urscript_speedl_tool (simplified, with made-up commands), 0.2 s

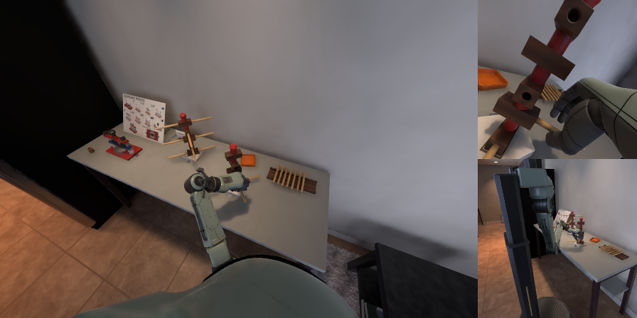R 4 687 467, 32 93 20, 89 -37 28, 27, tips 19 32 149, 30 78 150, 8 78 150, -13 49 77. Base. Head 23 46. Camera 798, 0 72 70, 100 0 0

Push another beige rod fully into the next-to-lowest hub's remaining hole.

speedl(in_tool([-0.023, 0.042, -0.060, 0.22, -0.06, -0.29]), a=5)
rq_move(200)
set_thumb([0.000, 0.000, 0.000])
set_index([0.000, 0.000, 0.000])
set_middle([0.000, 0.000, 0.000])
set_ring([0.000, 0.000, 0.000])
set_base([0.000, 0.000, 0.00])
set_head([0.00, 0.00])
